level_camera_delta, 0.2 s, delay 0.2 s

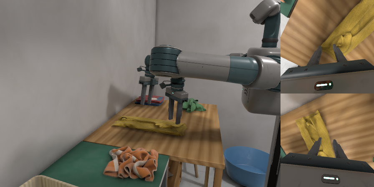R 41 375 1277, -12 99 -2, 70 10 71, 51. L 187 404 1060, -2 100 7, -49 -7 87, 50. Base. Camera 1254, 0 24 97, 100 -1 0

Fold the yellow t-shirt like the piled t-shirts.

R593498505492532495500 L529507489498471501500 B500500500
